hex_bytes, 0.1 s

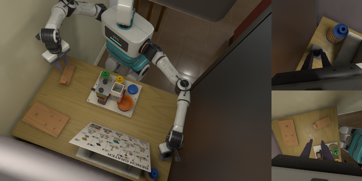R -297 903 527, 0 100 0, 63 0 78, 38. L 332 1105 71, 7 97 -25, -96 0 -28, 29. Base. Camera 1171, 12 91 40, 99 -13 0

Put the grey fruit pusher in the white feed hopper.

800800800800800800B4E7F88027AE800800800DDC800800800
